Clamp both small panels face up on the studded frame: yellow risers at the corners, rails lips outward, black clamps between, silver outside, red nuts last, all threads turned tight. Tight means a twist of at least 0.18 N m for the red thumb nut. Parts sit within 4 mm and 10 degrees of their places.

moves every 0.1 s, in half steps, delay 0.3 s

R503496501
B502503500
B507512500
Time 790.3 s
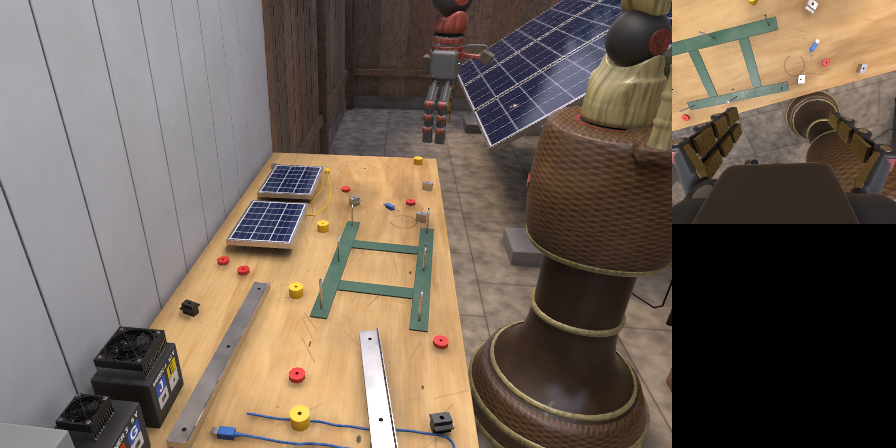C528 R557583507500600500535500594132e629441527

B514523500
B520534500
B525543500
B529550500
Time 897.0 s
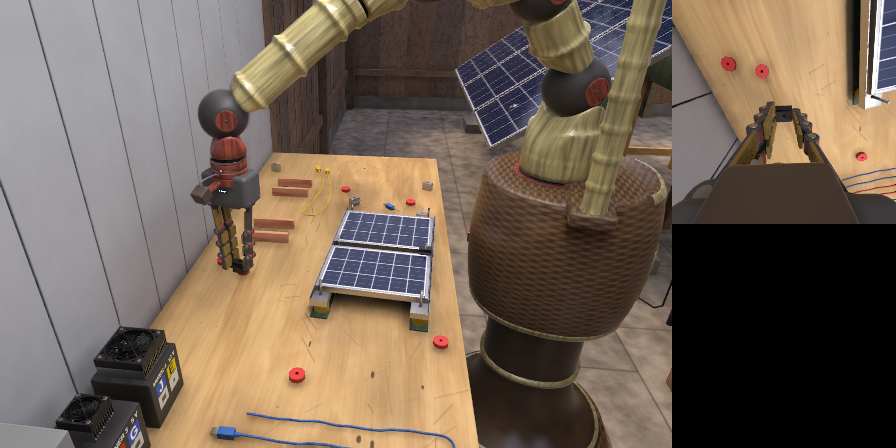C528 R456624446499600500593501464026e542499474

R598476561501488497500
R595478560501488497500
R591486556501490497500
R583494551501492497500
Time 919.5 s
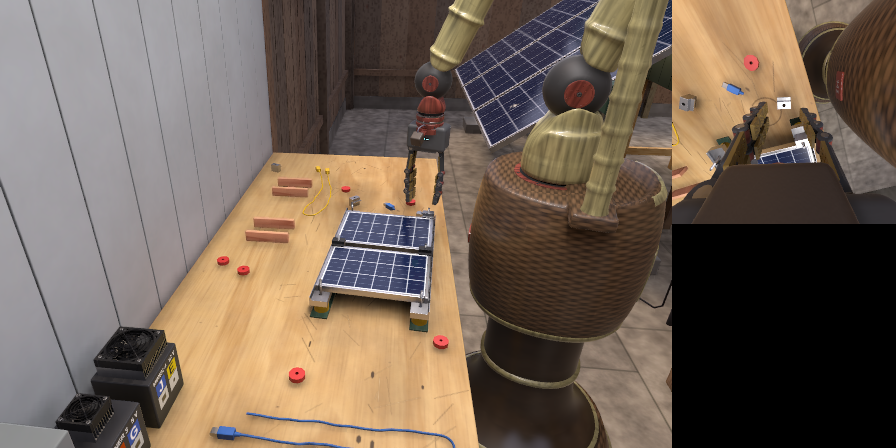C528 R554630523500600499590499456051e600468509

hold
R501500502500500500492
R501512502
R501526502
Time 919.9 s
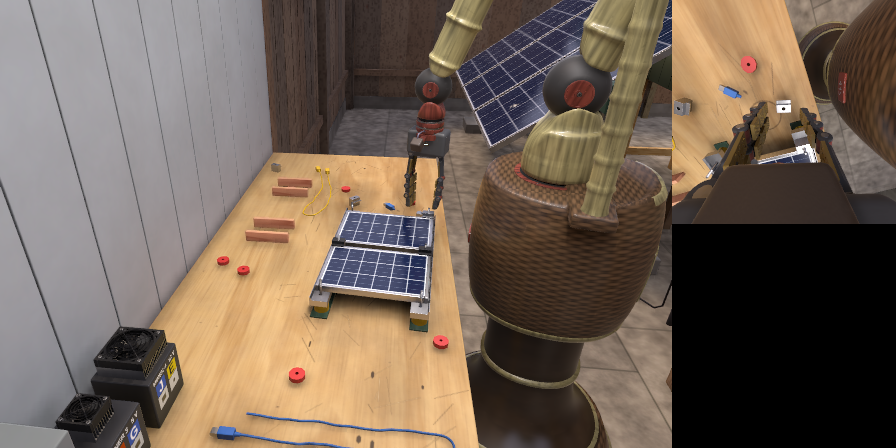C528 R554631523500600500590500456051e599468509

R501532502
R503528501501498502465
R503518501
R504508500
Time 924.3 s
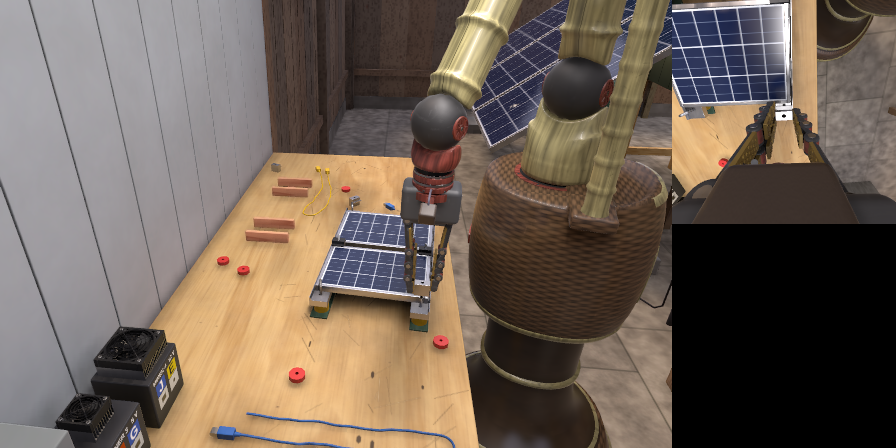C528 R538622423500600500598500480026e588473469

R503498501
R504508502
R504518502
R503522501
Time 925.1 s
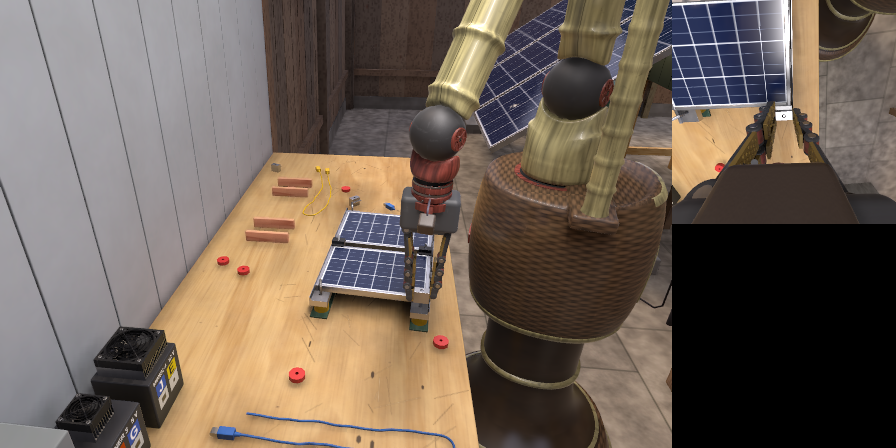C528 R538627423500600500598500480026e586476467

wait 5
R503500501500500500514
R503506501
hold
hold
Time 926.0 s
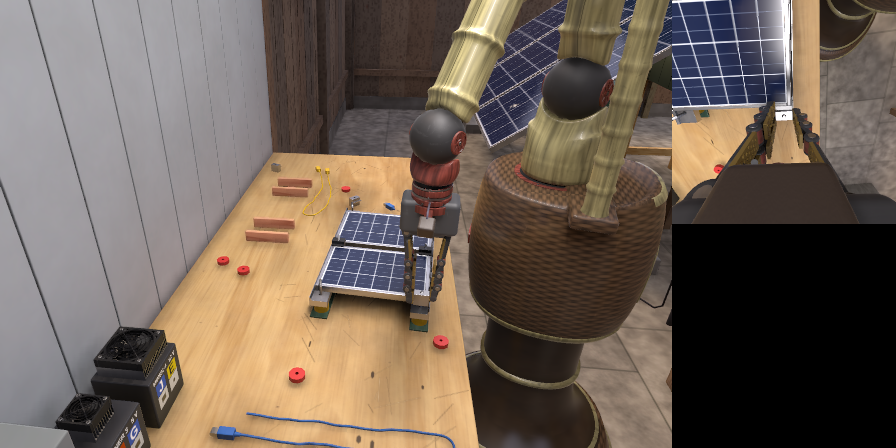C528 R538627423500600500598500480026e586476467

hold
hold
hold
hold
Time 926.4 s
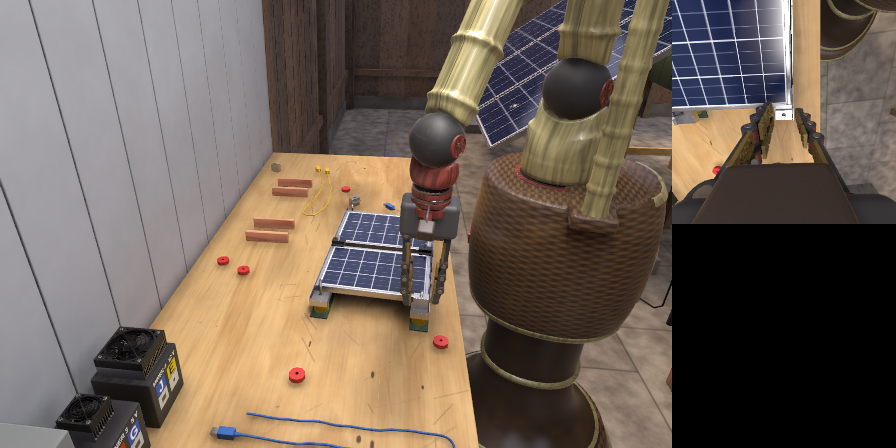C528 R538628423500600500598500480040e586476466

R501480502
R501462509500498500511
R495450535498494501500
R489454564500488500500
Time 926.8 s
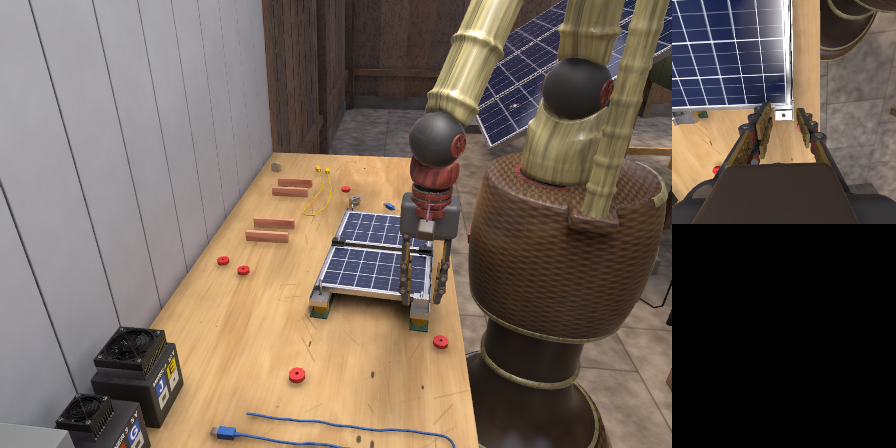C528 R538627423500600500598500480040e586476467

R481470594500482500500
R478488613500478500500
R477498620502476499500
R476500621503476501500
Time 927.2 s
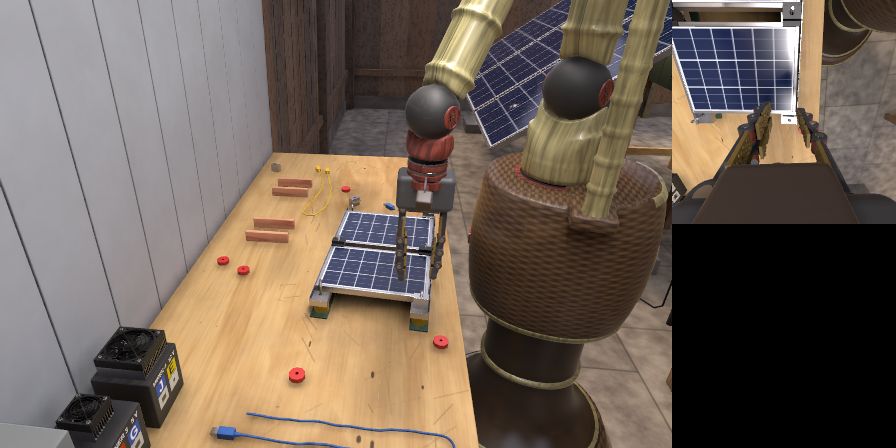C528 R535619435500600499599500489048e590470476

R476498621503476501500
R477498623503474501500
R477498623503474501500
R477498623503476501500
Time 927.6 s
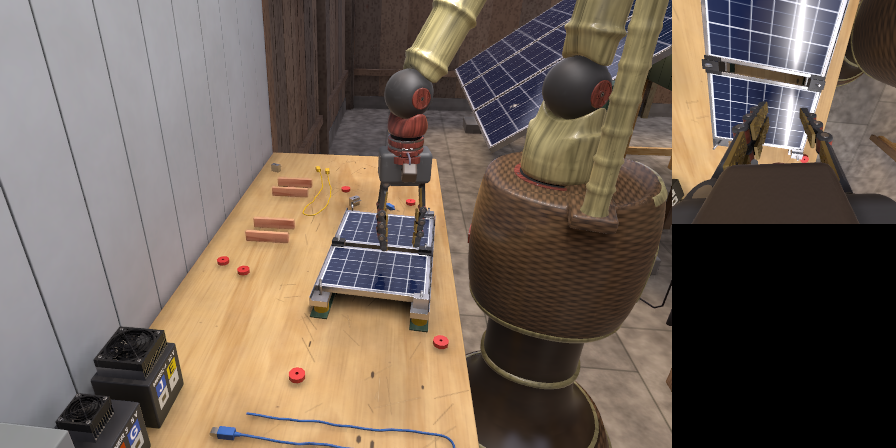C528 R530619460500600499600500506051e590468487

R477498623504476502500
R477498623504476502500
R477498623503476501500
R474498622503476501500
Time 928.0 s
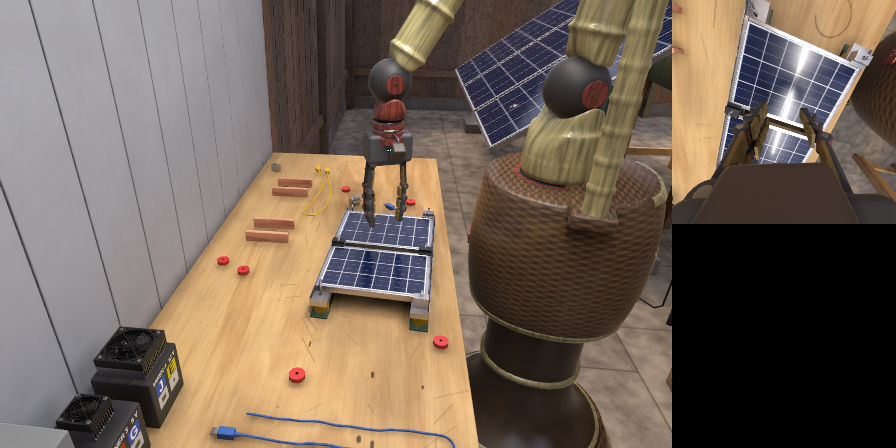C528 R524619486500600498597500524051e589468496

R474498622504476500500
R477502623504474500500
R476512621503476501500
R478526617503476501500
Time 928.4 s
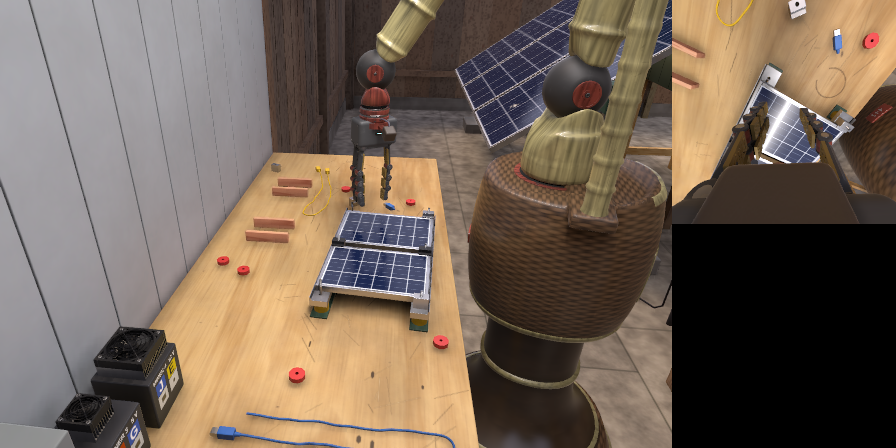C528 R519619512500600498591500541051e585469506

R478540605503478501500
R482546592503482501500
R487540568504488502500
R491526544504492502500
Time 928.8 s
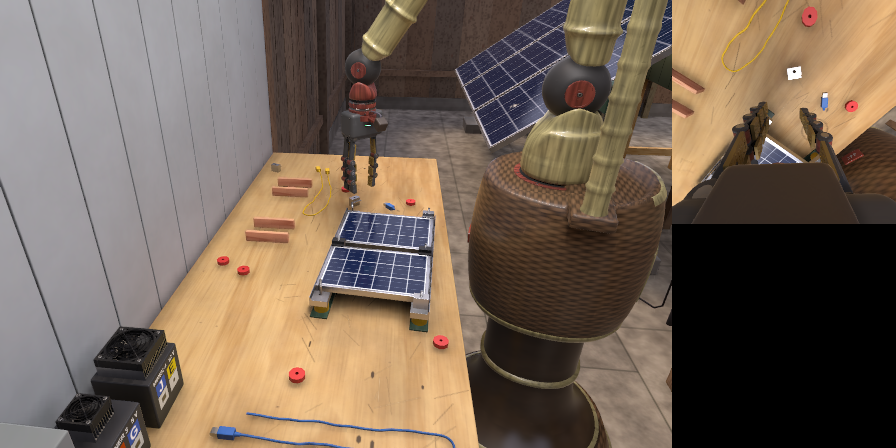C528 R514623533500600498584501555051e579472514

R499510522503494501500
hold
R501498502
hold
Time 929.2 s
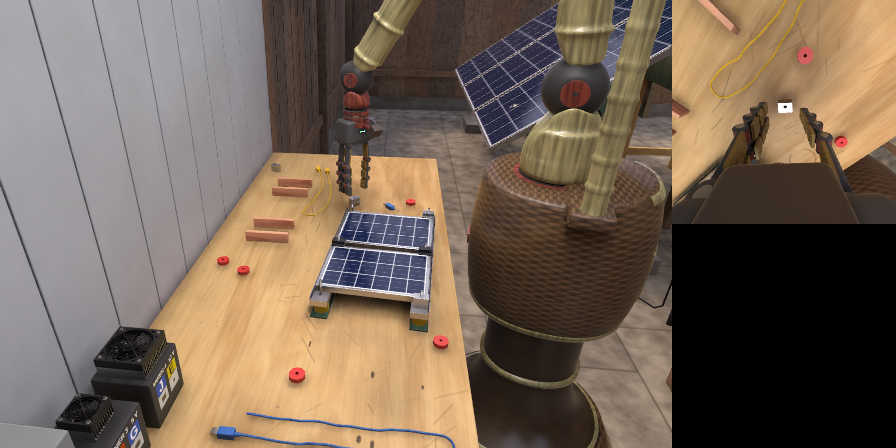C528 R511631546500600499579501562051e572478522

hold
hold
R502510499501500502492
R502524499
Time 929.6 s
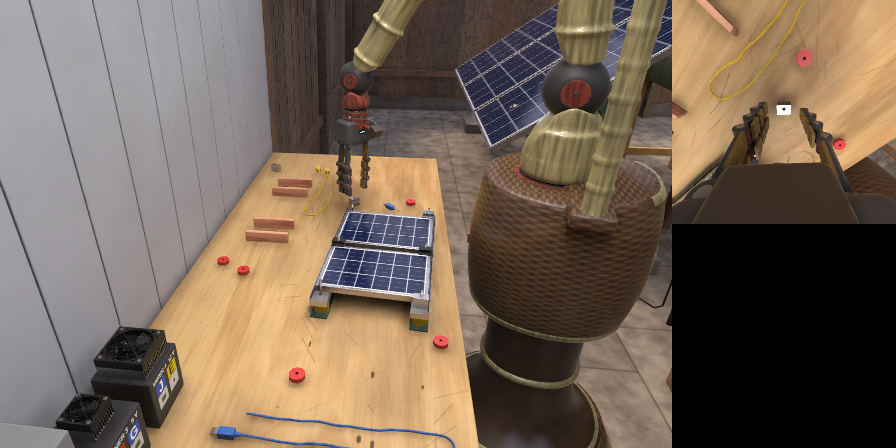C528 R511631546500600500578500562051e571479523

R503532501500500500500
R503530501
R503520501
R501506502501500502464
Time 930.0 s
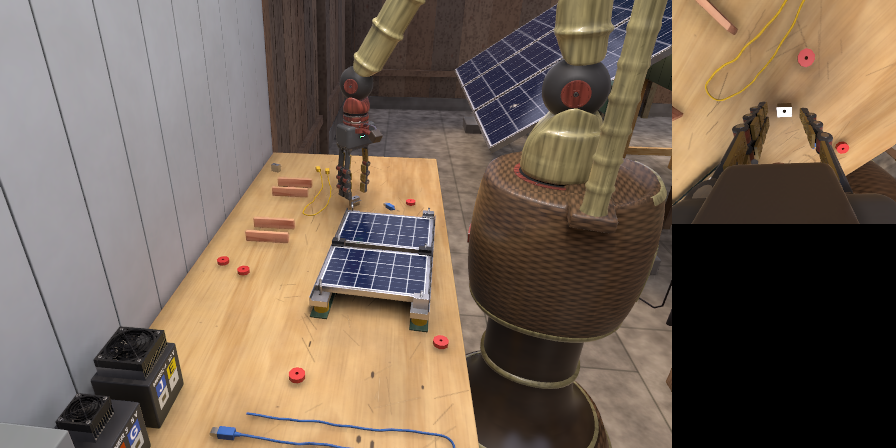C528 R511636546500600500578500562051e569482524

hold
hold
hold
hold
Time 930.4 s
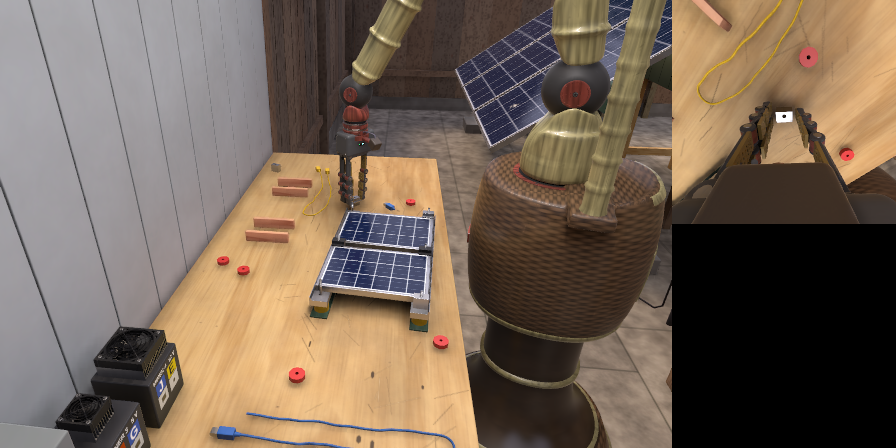C528 R511639546500600500578500562034e567483524

R502480499500502500500
R502460492500506500500
R500436472500522500500
R499424447500540500500
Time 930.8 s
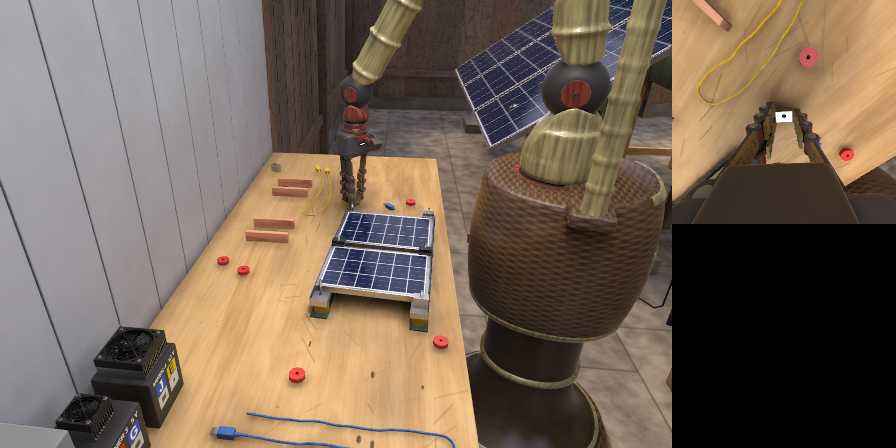C528 R511638546500600500579500562026e568483524

R496422421498560501500
R496434405497574499500
R494456402497578499500
R495478408497572499500
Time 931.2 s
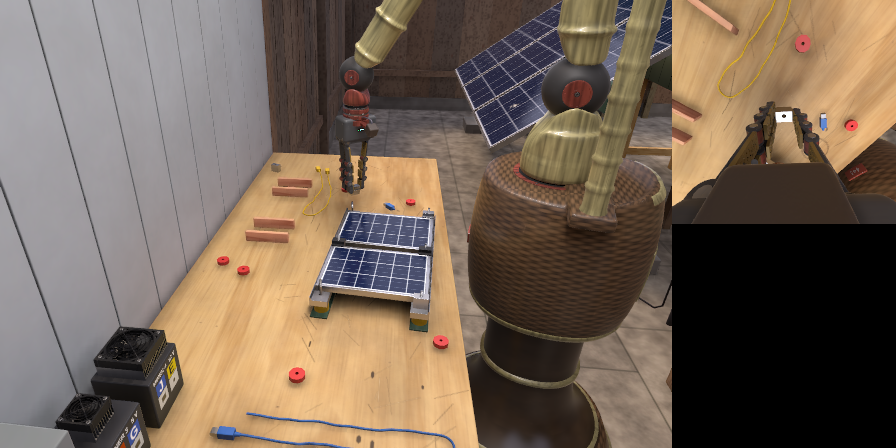C528 R511623536499600501593501538026e576474516

R497494432497556499500
R500500456497536499500
R502500480497518499500
R501498495498506501500
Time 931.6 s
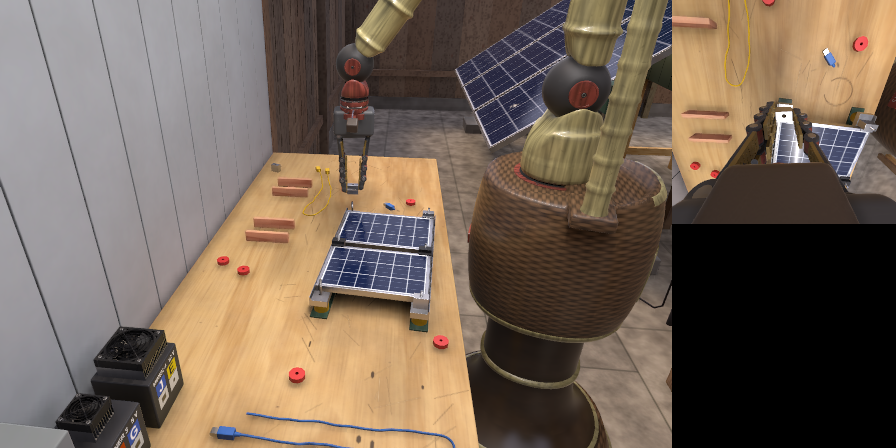C528 R509618518500600501600500492026e579470509

hold
hold
R503504501
R503510501
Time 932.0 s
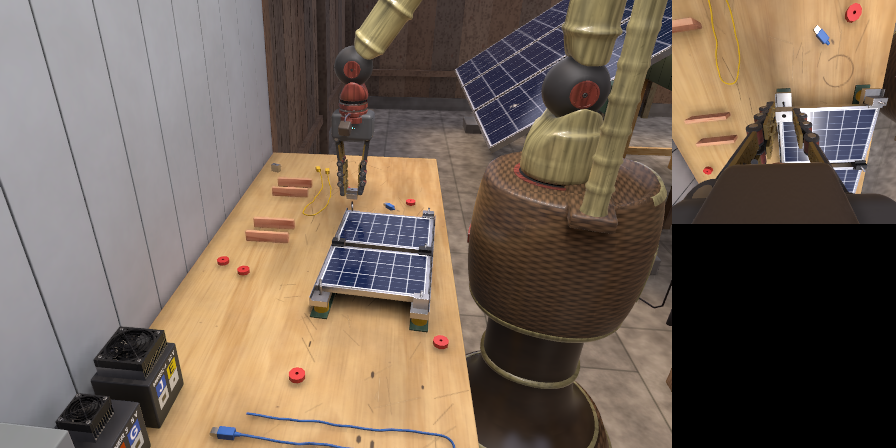C528 R509618514500600500598500480026e578470506

R502512503
R501510502
R503508501
R503508501
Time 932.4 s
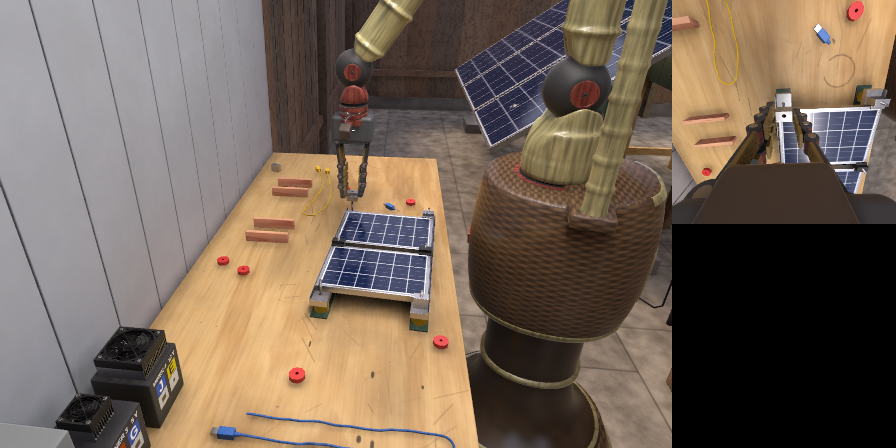C528 R509620514500600500598500480026e577471507

hold
hold
hold
R505508501
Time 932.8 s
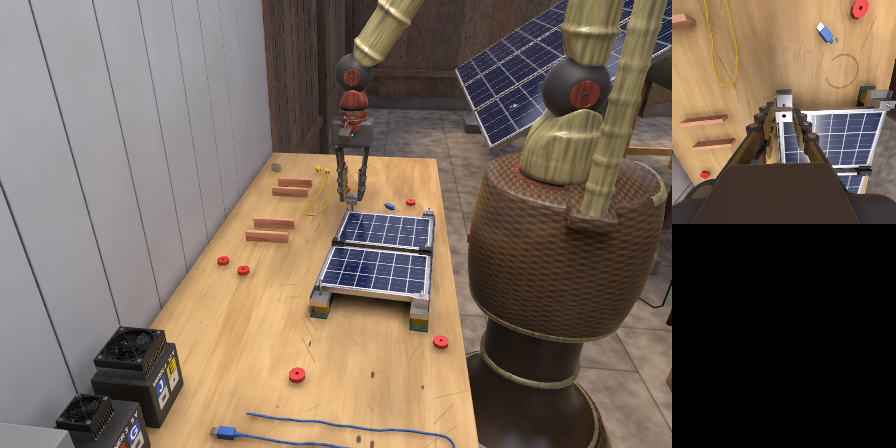C528 R509622514500600500598500480026e576472507

R505518501
R503522501
R503518501
R501510502
hold
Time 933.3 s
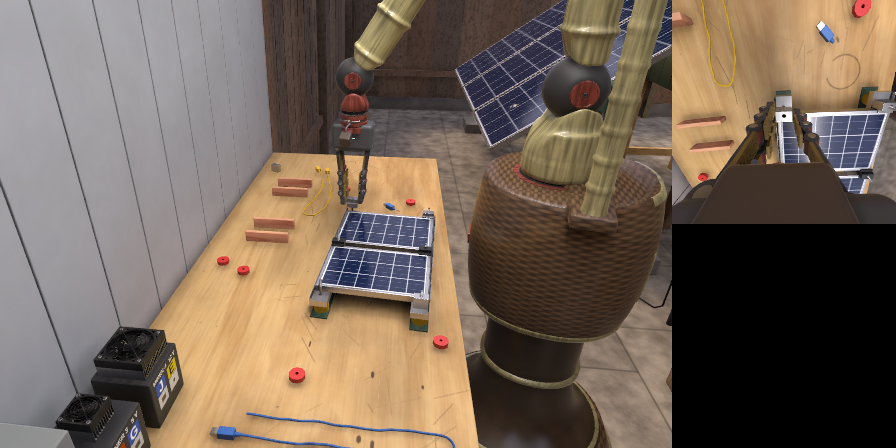C528 R509624515500600500598500480026e575473507

hold
R503496501
R503498501500500500514
R503502501
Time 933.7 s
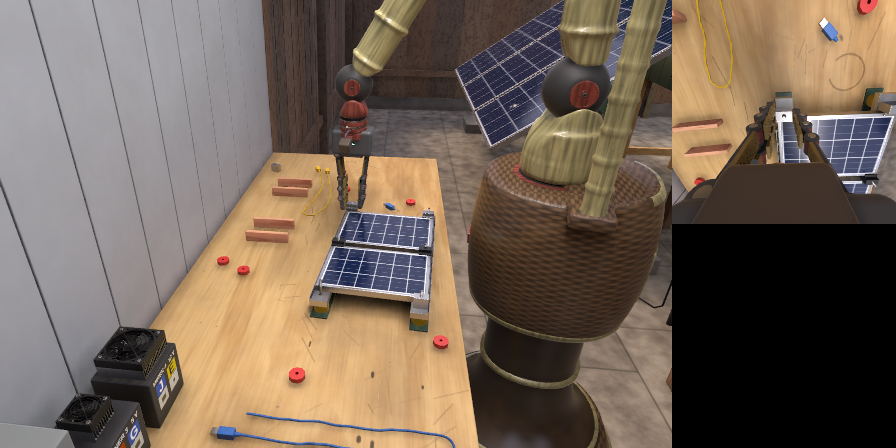C528 R509627515500600500598500480026e573475507

R503506501
hold
hold
hold
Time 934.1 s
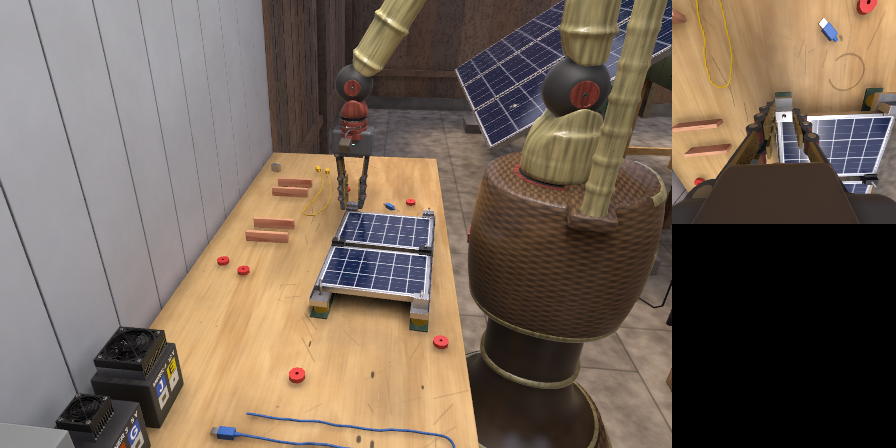C528 R509628515500600500598500480026e573475507

hold
hold
hold
R501482502
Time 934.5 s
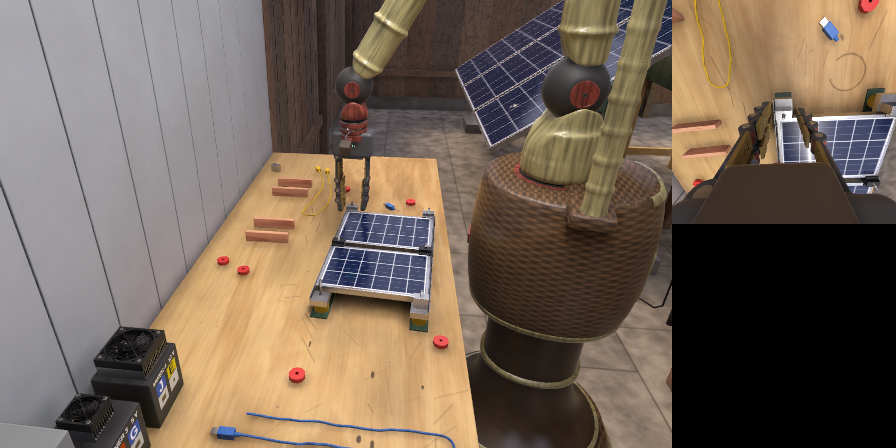C528 R509629515500600500598500480040e572476507

R499464505500498500500
R486450524501492502500
R476452546503484501500
R459472573504474500500
R445494592506466499500
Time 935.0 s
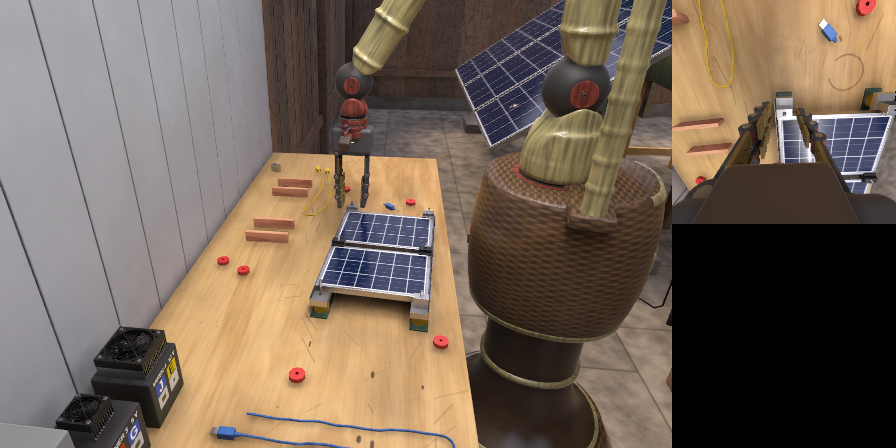C528 R509624515500600500598500482040e575473508

R441508602506462499500
R440510603507462500500
R441512602508462502500
R441512602508462502500
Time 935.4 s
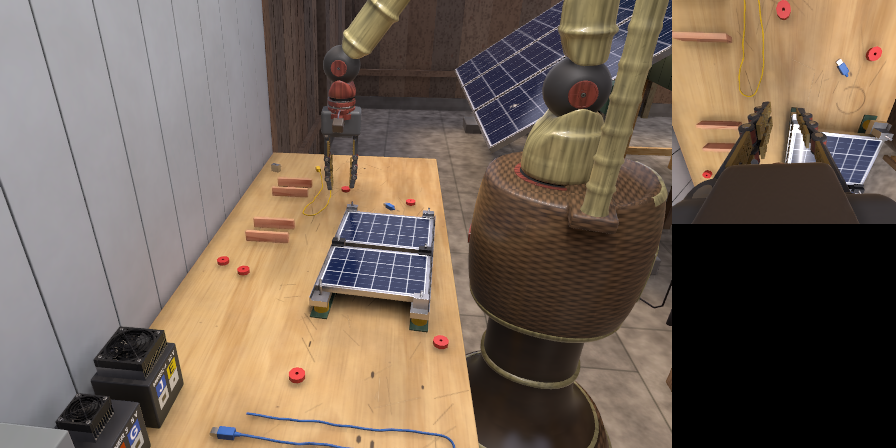C528 R499620532500600503600500502040e569476515

R441512602509462504500
R440512603507462505500
R440512603507460505500
R440512603507460505500
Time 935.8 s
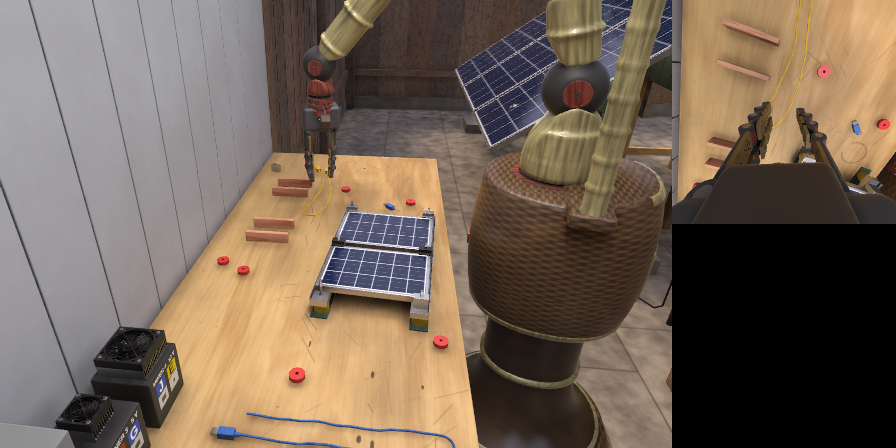C528 R487622551499600506596500526040e561482522

R441512602507462505500
R441512602506462506500
R438512601506462506500
R438512601507462508500
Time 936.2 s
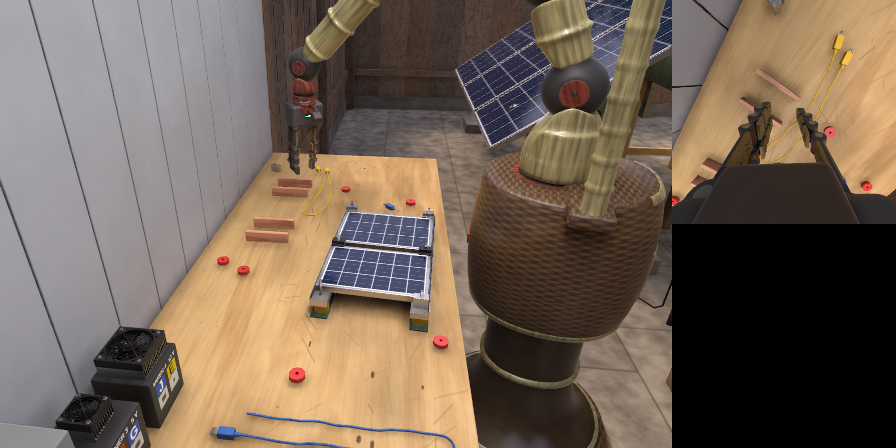C528 R474626572494599510585500553040e553491533

R443512593507464508500
R451510582506468506500
R463506559503476505500
R477502539503486505500
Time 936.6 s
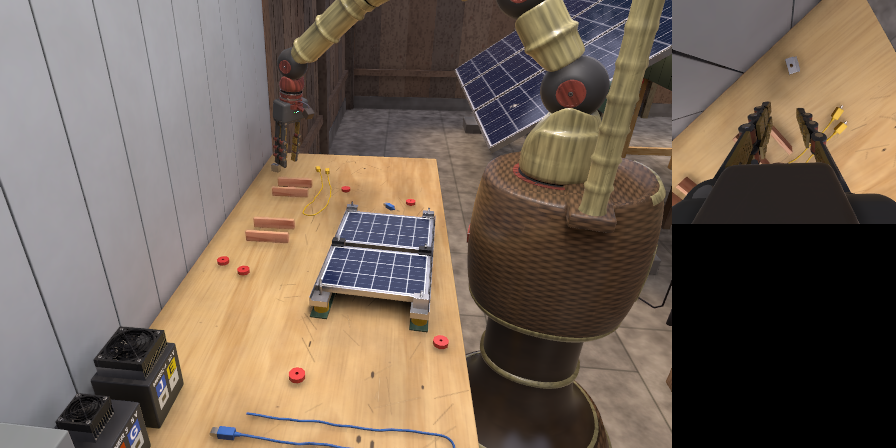C528 R459629597487599510565500576040e545506547

R490498518502494503500
R498496504
hold
hold
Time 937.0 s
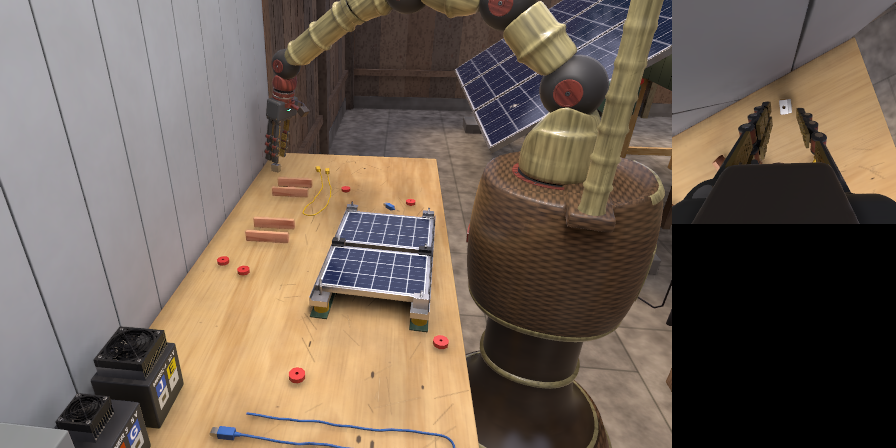C528 R452631609483598509552501585040e543513553

hold
hold
hold
R501496497
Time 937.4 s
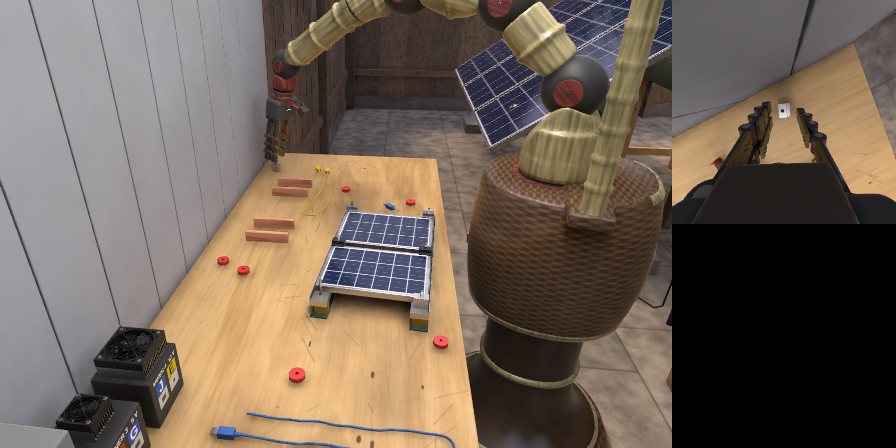C528 R452631609483598510552501585040e543513553

hold
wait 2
R501510502499494498500
R501526502499488494500
R501536502
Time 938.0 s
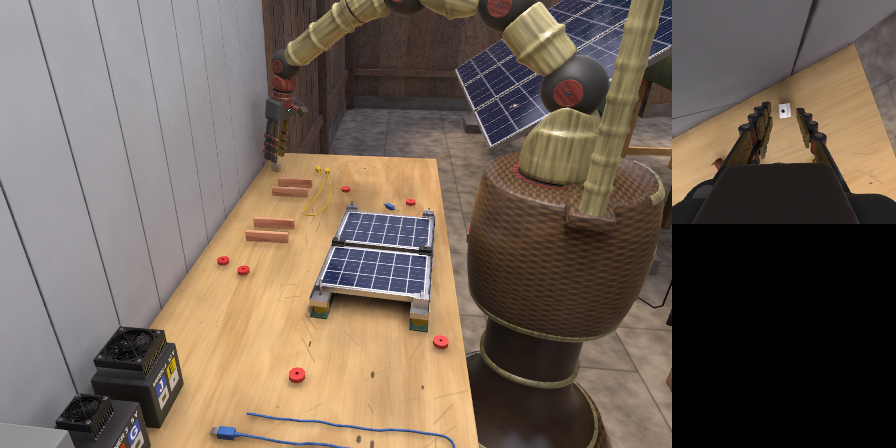C528 R451631609483598510552501585040e542513553

R500532500499496498469
R503518498
R503506498
hold
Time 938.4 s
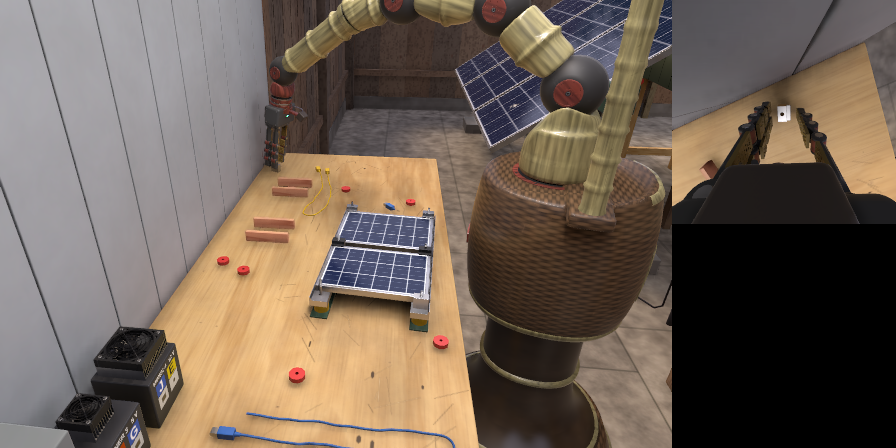C528 R451638609486599508547500588040e540519555

R502496499
hold
hold
hold
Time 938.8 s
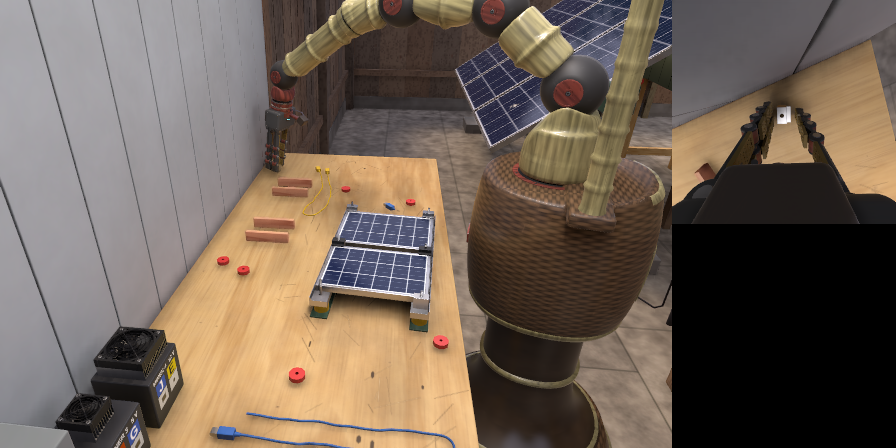C528 R451639609485599508547500588029e540520555

hold
R502480496
R505462488
R511448463501498502500
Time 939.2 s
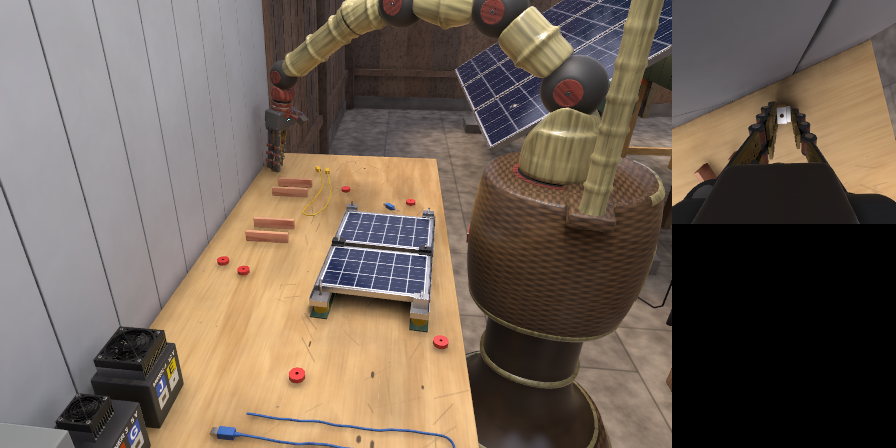C528 R451639609485599508547500588021e540520555

R520450431500496500500
R524462403
R527478387499496498500
R530490381499494498500
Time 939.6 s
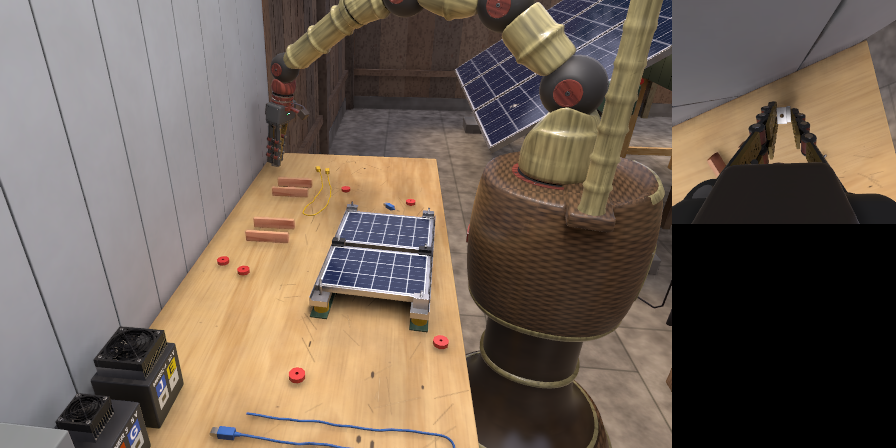C528 R453631602484598508546500589021e543510550

R530488381499494498500
R530486381499494498500
R531486382497494499500
R533488381497494499500
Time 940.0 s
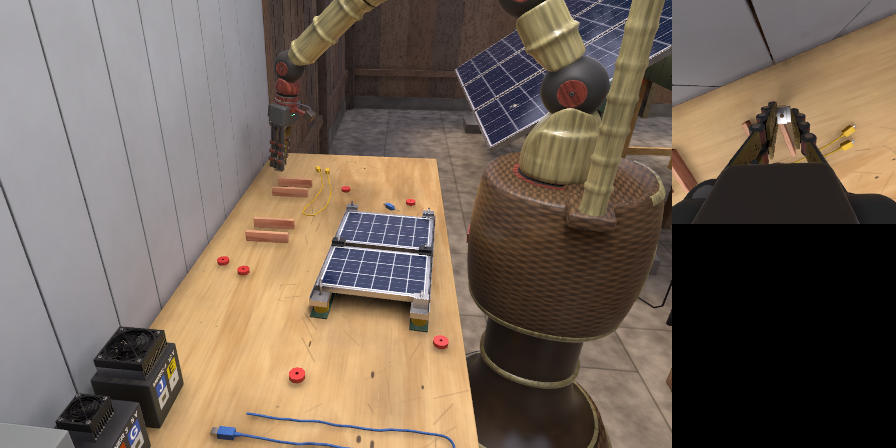C528 R459628577484598508543499590021e548497537

R531488382497494499500
R531488382499494498500
R531488382499494498500
R531488382497494499500
